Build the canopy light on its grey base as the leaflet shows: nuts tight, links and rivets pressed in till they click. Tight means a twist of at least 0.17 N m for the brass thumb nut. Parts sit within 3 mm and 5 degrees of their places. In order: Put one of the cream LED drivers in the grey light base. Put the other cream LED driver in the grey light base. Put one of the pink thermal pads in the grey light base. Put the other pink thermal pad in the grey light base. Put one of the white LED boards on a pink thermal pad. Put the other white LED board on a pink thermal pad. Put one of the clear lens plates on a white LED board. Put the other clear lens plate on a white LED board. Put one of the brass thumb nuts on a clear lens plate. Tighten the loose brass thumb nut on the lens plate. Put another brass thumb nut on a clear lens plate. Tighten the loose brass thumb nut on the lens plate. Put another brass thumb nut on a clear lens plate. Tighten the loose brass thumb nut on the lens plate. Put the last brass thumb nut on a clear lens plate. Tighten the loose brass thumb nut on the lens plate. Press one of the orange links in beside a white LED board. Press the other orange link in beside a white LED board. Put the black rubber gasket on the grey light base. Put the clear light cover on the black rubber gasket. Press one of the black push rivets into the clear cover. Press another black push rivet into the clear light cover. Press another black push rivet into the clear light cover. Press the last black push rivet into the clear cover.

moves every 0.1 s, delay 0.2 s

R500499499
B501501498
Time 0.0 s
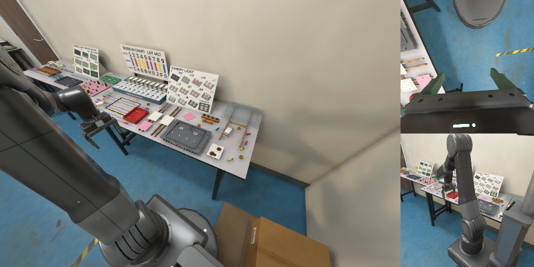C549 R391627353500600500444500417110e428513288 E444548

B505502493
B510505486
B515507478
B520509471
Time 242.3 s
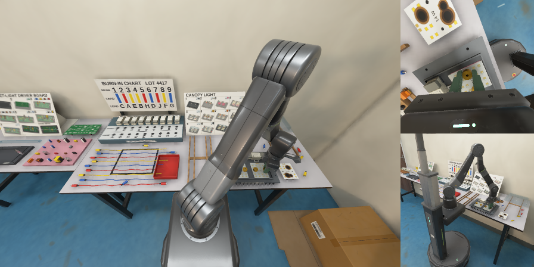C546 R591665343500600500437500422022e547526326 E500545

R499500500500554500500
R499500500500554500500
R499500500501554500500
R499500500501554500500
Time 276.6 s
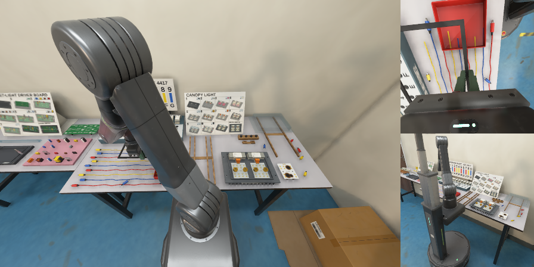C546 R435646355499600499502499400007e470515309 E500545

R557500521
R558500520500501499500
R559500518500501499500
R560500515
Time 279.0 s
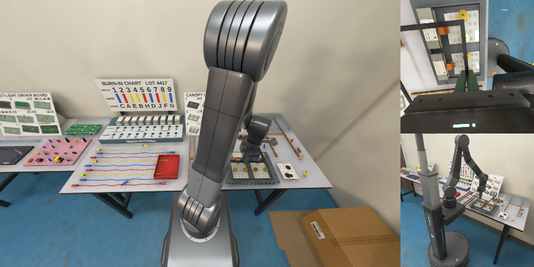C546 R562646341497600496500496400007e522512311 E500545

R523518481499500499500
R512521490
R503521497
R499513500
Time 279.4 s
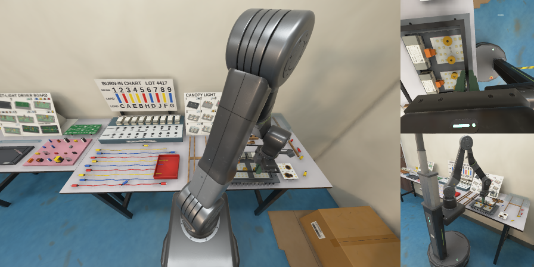C546 R574652331497600496500496400007e532516314 E500545

R499504500500500500500
hold
R499499500
hold
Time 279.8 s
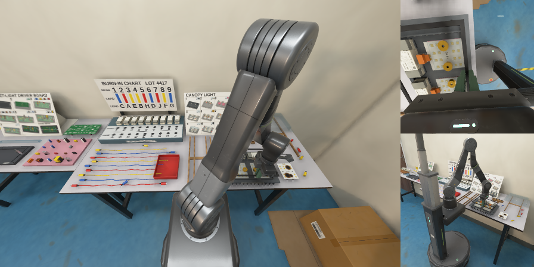C546 R574657330497600495500495400007e535517317 E500545

hold
R498499500
hold
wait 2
R498507499
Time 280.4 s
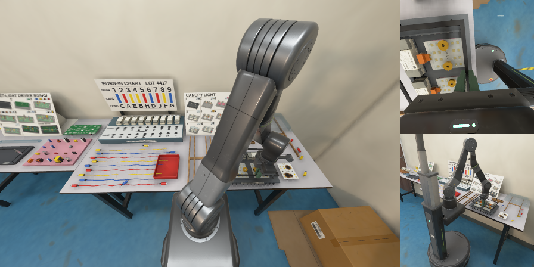C546 R574657331497600495500495400007e534517317 E500545

R498514499
R499516500
R500514500
R500509500
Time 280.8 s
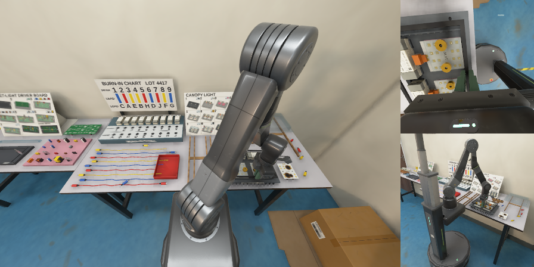C546 R574662330497600495500495400007e538520320 E500545

R499504500
R499501499
R499500499
R498500499
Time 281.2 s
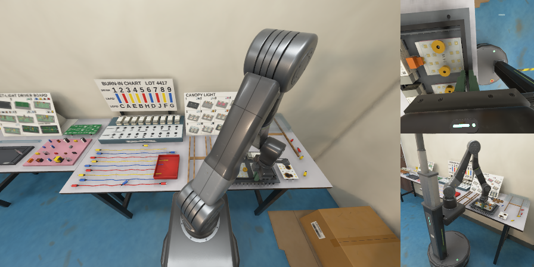C546 R574665330497600495500495400007e540522322 E500545

R496499498
R496499497
R497500497
R497501498500500498500
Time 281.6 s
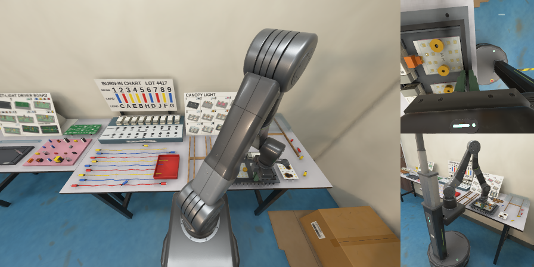C546 R573665330497600495500495400007e540521322 E500545

R497502499500500498500
R499502499500500499500
R500501498
R500501498500500500500
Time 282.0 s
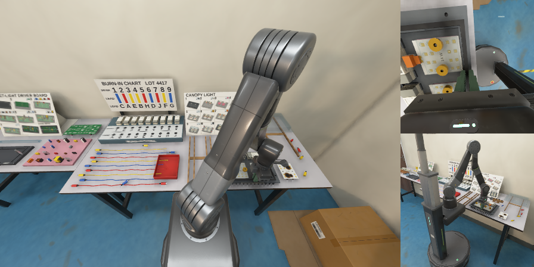C546 R573666330500600496500496400007e540521323 E500545

hold
hold
R499500499499500500510
R499500499499500500507
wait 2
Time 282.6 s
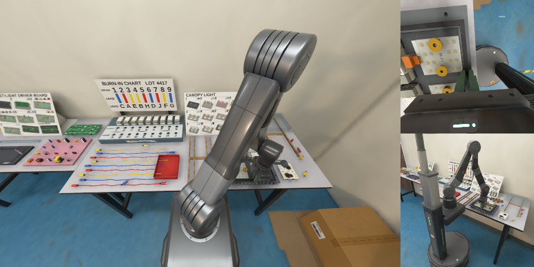C546 R573666329500600496500496400007e540522323 E500545

hold
hold
hold
hold
R500489500502500498500
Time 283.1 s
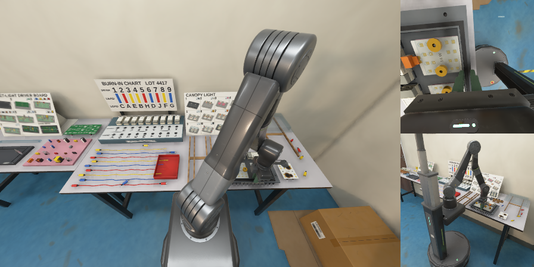C546 R573666329500600496500496400014e540522323 E500545

R501478501505500495533
R504467504507500490500
R509461509508501485540
R515462517510501484540
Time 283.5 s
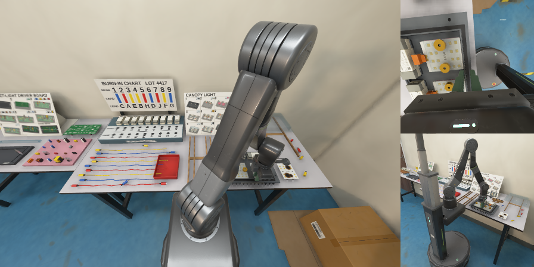C546 R574657330508600502500502400014e531516315 E500545

R520467523510501486540
R520477522508501489540
R515486519506501493540
R508493511503500497525
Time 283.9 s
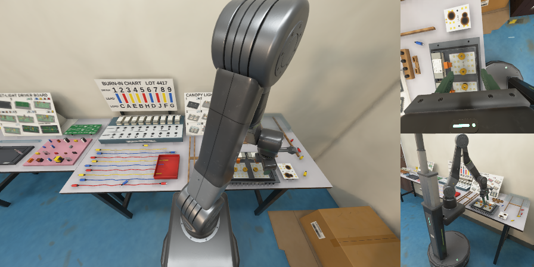C546 R582643339529595515500516401085e521511306 E500545

hold
hold
hold
hold
hold
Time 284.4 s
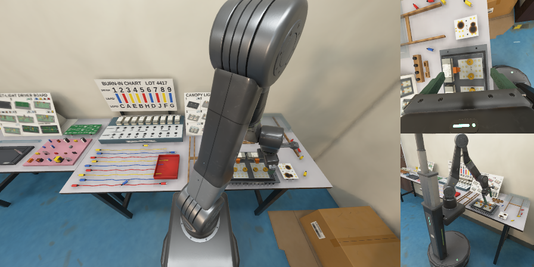C546 R584642342531593517500518402110e521511306 E500545

R503499503501500499500
R512497511503501497500
R524494523506502495500
R536491534510502493500
R546488544514502492500
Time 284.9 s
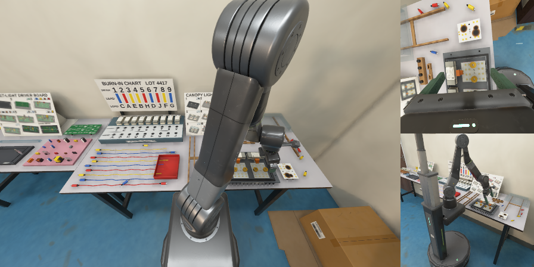C546 R590640347535591522500523403110e524512309 E500545

R554485553517502491500
R559482561519501491500
R560480566522499492500
R558480567524497494500
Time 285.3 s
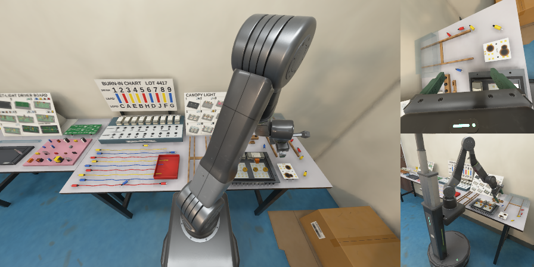C546 R613635370547578541501546411110e535518318 E500545

R552481566525494497500
R544484564525492499500
R535490558523490502500
R526496550521487505500
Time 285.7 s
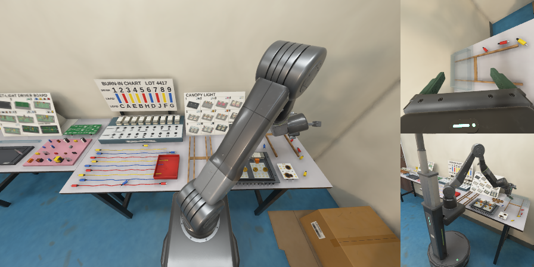C546 R636627400546556569510574433110e553530327 E500545

R518502540518486508500
R511507531514486510500
R504511522511486511500
R500515514507486511500
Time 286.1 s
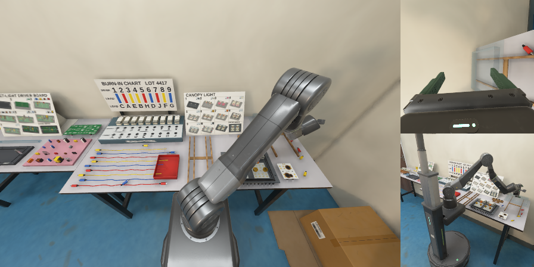C546 R646629420521538590510591459110e570547332 E500545

R498516508505488510500
R496515504503491508500
R496511501501493506500
R497506499500495504500
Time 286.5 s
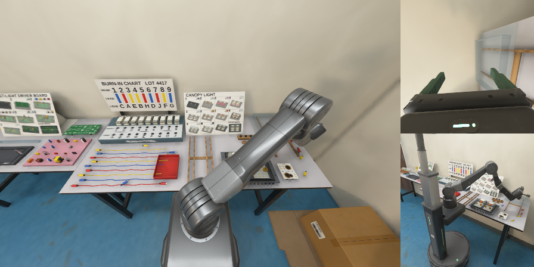C546 R645636424503535594503594465110e580560333 E500545

R498503499
R499500499501499501500
hold
hold
